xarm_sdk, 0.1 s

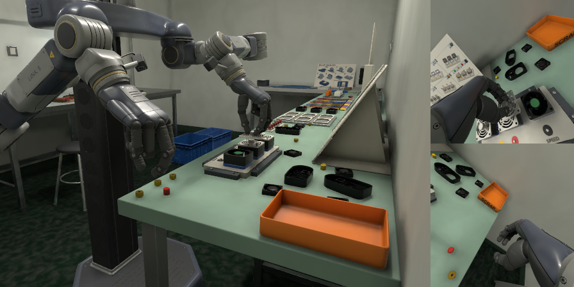R 450 -416 99, 0 0 -100, 100 0 0, 23, tips 15 28 124, 24 66 126, 6 66 125, -10 40 66, -22 39 59. L 500 -56 97, 0 1 -100, -100 -9 0, 10, tips 15 -34 125, 24 -58 125, 6 -60 126, -10 -43 57, -22 -42 51. Base. Camera 775 -791 267, -45 85 -26, 88 47 0
right.set_servo_cartesian([450.1, -415.6, 99.3, -179.8, 0.1, 90.0])
right.set_gripper_position(207)
right.move_thumb(15.2, 27.7, 124.3)
right.move_index(23.9, 66.2, 125.6)
right.move_middle(6.4, 65.8, 125.5)
right.move_ring(-9.7, 40.4, 66.1)
right.move_little(-21.7, 39.4, 59.2)
left.set_servo_cartesian([500.1, -56.1, 97.5, 179.8, 0.4, -85.0])
left.set_gripper_position(92)
left.move_thumb(14.8, -33.6, 124.8)
left.move_index(23.8, -58.0, 125.2)
left.move_middle(6.4, -59.8, 125.9)
left.move_ring(-10.4, -42.6, 56.8)
left.move_little(-22.1, -41.7, 51.5)
base.move(0.0, 0.0, 0.0)

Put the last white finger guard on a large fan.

right.set_servo_cartesian([450.3, -415.6, 99.6, -179.8, 0.1, 90.0])
right.move_thumb(14.9, 27.6, 124.3)
right.move_index(23.7, 66.3, 125.3)
right.move_middle(6.4, 66.3, 125.4)
right.move_ring(-9.7, 40.4, 66.5)
right.move_little(-21.4, 38.9, 60.1)
left.set_servo_cartesian([489.2, -100.8, 93.8, 179.8, 0.5, -87.0])
left.set_gripper_position(0)
left.move_thumb(15.0, -41.6, 122.6)
left.move_index(22.9, -55.8, 124.5)
left.move_middle(6.0, -54.3, 123.4)
left.move_ring(-10.6, -42.8, 56.7)
left.move_little(-21.7, -41.8, 51.3)
base.move(-0.1, 0.1, 0.0)
